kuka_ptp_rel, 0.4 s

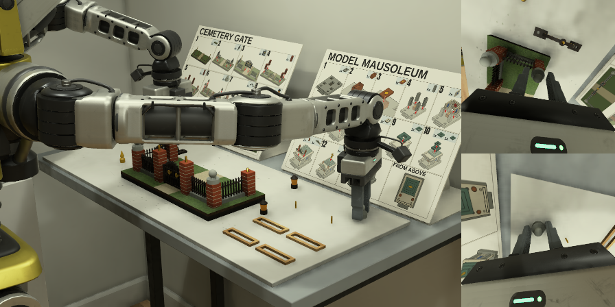R joints 86 42 -95 51 -88 82 -105, 570 -383 24, 0 -1 -100, -91 -41 0, 30. L joints 110 27 -115 95 107 -73 158, 459 108 92, 0 0 -100, 99 12 0, 35. Torso joints 397. Base. Camera -445 -1271 618, 58 74 -33, 78 -63 -3

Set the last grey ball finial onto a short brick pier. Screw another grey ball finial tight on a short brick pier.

R: PTP_REL {A1 0.62, A2 0.22, A3 0.09, A4 0.38, A5 0.01, A6 0.63, A7 0.16}
R: GRIP(0.2)
L: PTP_REL {A1 -0.90, A2 0.28, A3 1.19, A4 0.49, A5 -1.72, A6 -0.77, A7 -10.97}
L: GRIP(0.2)
